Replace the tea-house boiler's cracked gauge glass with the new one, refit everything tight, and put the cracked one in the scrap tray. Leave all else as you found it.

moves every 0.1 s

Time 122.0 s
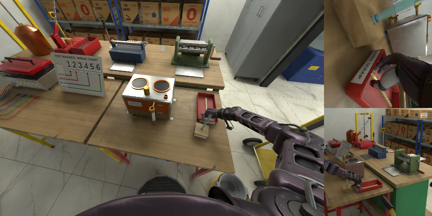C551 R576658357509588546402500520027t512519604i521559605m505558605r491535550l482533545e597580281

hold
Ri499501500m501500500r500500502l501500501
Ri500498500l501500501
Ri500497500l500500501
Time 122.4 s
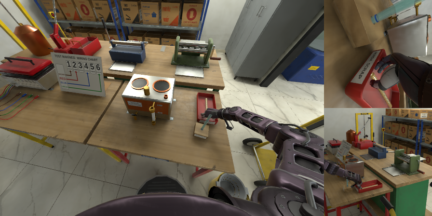C551 R576658357509588546402500520027t512520604i520560605m506559605r491534553l482533547e597580281

Rr500500502l500500501
R499496500l500500501
R499490500l500500501
R499478499r500500501l500500501
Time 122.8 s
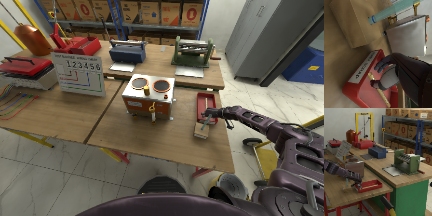C551 R576655357509588546402500520026t512520604i520559605m506559605r491534554l481533548e598579280

R498466498499501500500l500500501
R497454496498505502500
R494446493495511504500r500499501l501500501
R492439490493516506500e517455487
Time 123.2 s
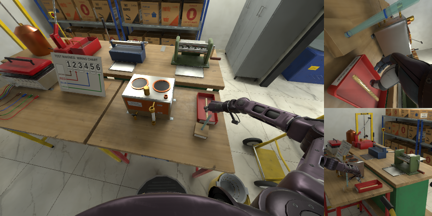C551 R575639356511590542404499527026t512520604i520559605m506559605r491534555l482533549e604568276

R490435488491520507500e515456484
R490434486490522508500e513465480
R489435485489523508500e511474479
R488443482488525509500e507481480
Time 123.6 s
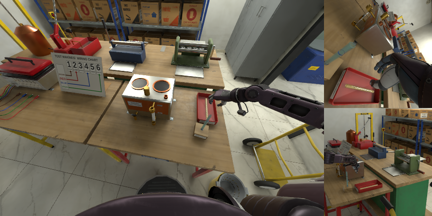C551 R571611349511596525418494558026t512520604i520559605m506559605r491533556l482533550e609553269

R485453479487528510500e506487482
R482471475487529510500e504492485
R480488470487529510500
R480501469489524509500
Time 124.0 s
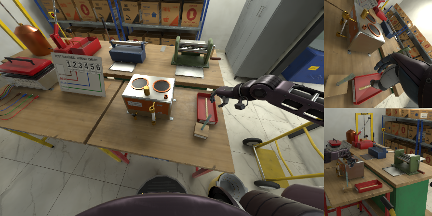C551 R564601338504600505448498585026t512520604i520559605m506559605r491533556l482533550e612549262

R481508472493515506500
R486509479496507503500
R491507488
R496505495
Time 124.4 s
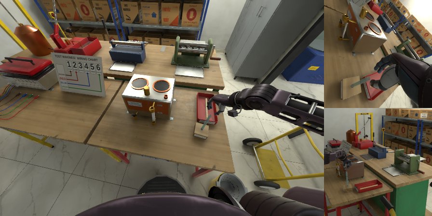C551 R559604331500600500456500590026t512520604i520559605m506559605r491533556l482533550e612550260

hold
hold
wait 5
R498500500
hold
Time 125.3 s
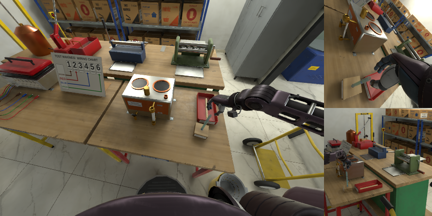C551 R559605331500600500456500590026t512520604i520559605m506559605r491533556l482533550e612550260

hold
hold
R499503500
R499507500
R499513499
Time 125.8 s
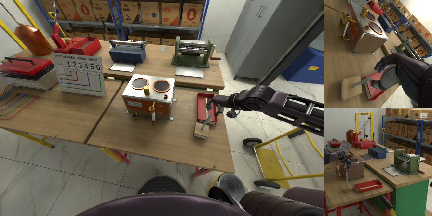C551 R559605331500600500456500590026t512520604i520559605m506559605r491533556l482533550e612551260

R499518499
R499519499
R499516499t500504500i500496500m500496500
R499510499
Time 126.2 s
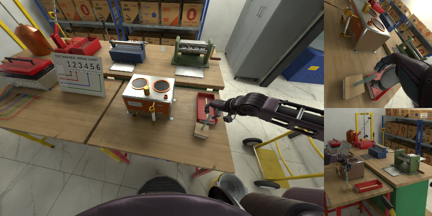C551 R559613331500600500456500590025t512521604i520558605m506558605r491533556l482533550e612552261

R499506499t500504500i500496500m500496500
Rt500504500i500496500m500496500
Ri500496500m500496500
Rt500503500i500496500m500496500
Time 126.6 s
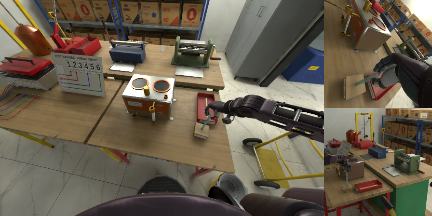C551 R559615330500600500456500590016t513525604i520553605m506553605r491533556l482533550e612552261

Rt500504500i500496500m500496500
Rt500504500i500496500m500496500
Rt500502500i500496500m500496500
Ri500499500m499500500
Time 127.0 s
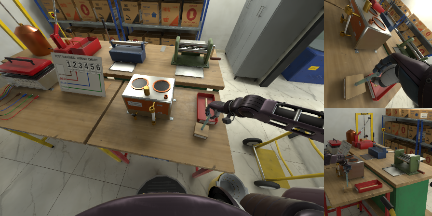C551 R559614330500600500456500590009t513527605i520548606m506549605r491533556l482533550e612552261

Rt501506498i499498499m499498499r500500499
Rt501511496i499497498m499497498r500500498l500500498
Rt501513496i499495498m500495498r500500497
Rt501509497
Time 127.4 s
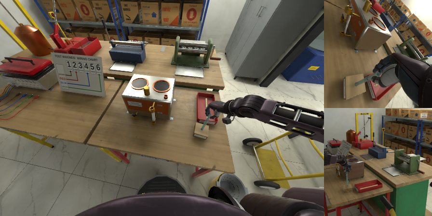C551 R559615330500600500456500590007t513530604i520549605m505549605r491533553l482533548e612552261

Rr500500498l501500498
Rr500500498
Rt500509497r500500498l501501498
R498499500
R498494500t500510497r500500498l500500498
R499488500m500495498r500500498l500500498
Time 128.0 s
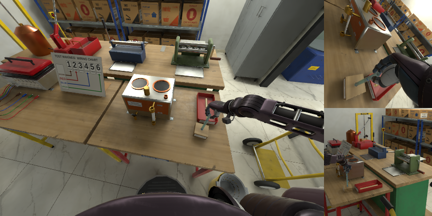C551 R559614330500600500456500590007t513529604i520549605m505549605r492533551l482534545e612552261

R499478500r500500498
R497469500r500501498
R490463501500502500500i498494498l500501499
R481462502500505500500
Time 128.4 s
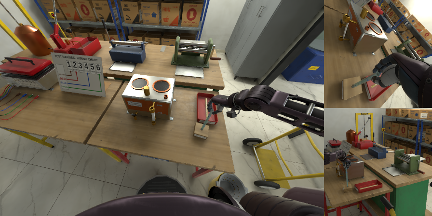C551 R558605331500600500456500590007t513529604i520549605m505549605r492534549l482534544e612550260

R469463505500508500500
R458464507500511500500e485478537
R452465508500513500500r500501499
R450465508500514499500
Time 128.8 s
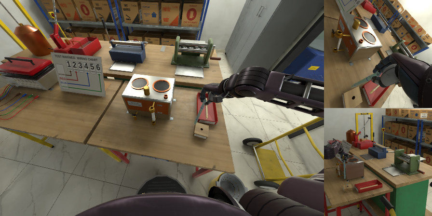C551 R545590333500600500468500595007t512529604i519549605m505548605r492534548l482535543e607542274

R449465508500514500500
R449465508500513500500e458457542
R449465507500513500500e450445533
R449465507500514500500e444437522
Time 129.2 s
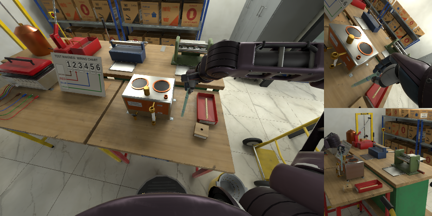C551 R525576336500600500486500599007t512529604i519549605m505548605r492535547l482535543e590525291

R449467506500514500500e440441513
R449469507501512500500e437445505
R450478507501510500500e436455501
R450487507500509500500e437466500
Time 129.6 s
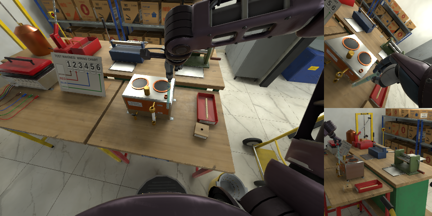C551 R503562340500600500506500600007t512529604i519549605m505548605r492535547l482535543e565503295

R454497506500506500500e443480501
R460504506501504500500e454492504
R471509504
R481511502
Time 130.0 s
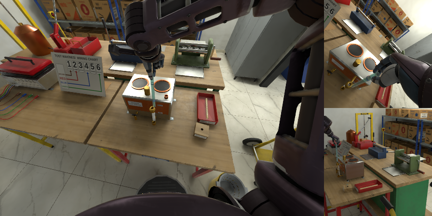C551 R488562343501600500513500599007t512529604i519549605m505548605r492535547l482535543e545498297

R490508501500500501500
R496505500
R498502499
hold
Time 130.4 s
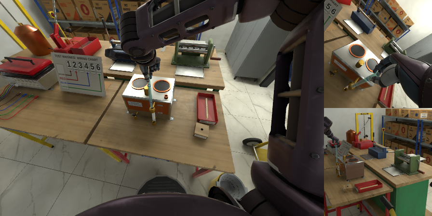C551 R485566343500600500513500599007t512529604i519549605m505548605r492535547l482535543e543500298

hold
hold
hold
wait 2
R500499498
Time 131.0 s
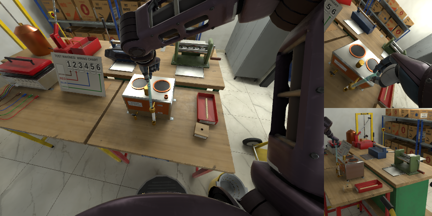C551 R485566343500600500513500599007t512529604i519549605m505548605r492535547l482535543e543500298

hold
hold
R499500499
hold
Ri500495498m499494497r500501499
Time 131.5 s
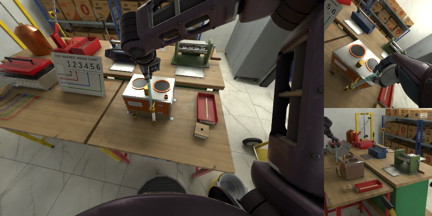C551 R485566343500600500513500599007t512529604i519549605m505548605r492535547l482535543e543499298

R499500499501500500500
R499501498502500499500
R500502498503500499500
hold
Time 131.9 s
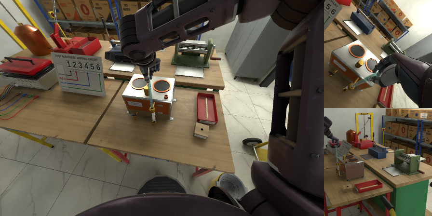C551 R485566343501600503513497599007t512529604i520548605m505548605r492536547l482535543e542499298

hold
hold
hold
hold
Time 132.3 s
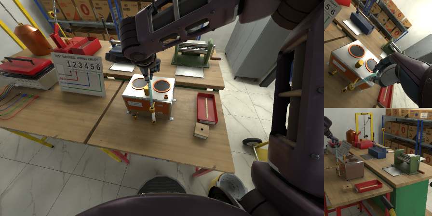C551 R485566343501600503513497599007t512529604i520548605m505548605r492536547l482535543e542499298

hold
R498499498499500500500
R498500498498500501500
R499502499
R499503500
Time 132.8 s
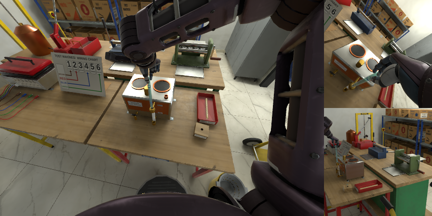C551 R485567343500600501513499599007t512529604i520548605m505548605r492536547l482535543e543500298

R499505499
R499505499
R499506499
R499506499
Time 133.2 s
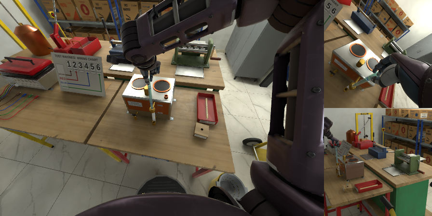C551 R485569343500600501513499599007t512529604i520548605m505548605r492536547l482535543e543500299

R499506499
R499504499
hold
hold
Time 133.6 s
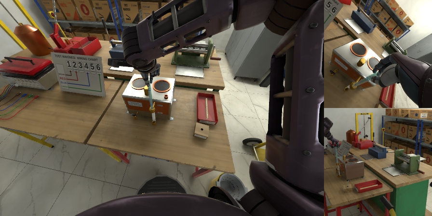C551 R485571342500600501513499599007t512529604i520548605m505548605r492536547l482535543e542501300

R500500499
hold
hold
R499502499
R499506499
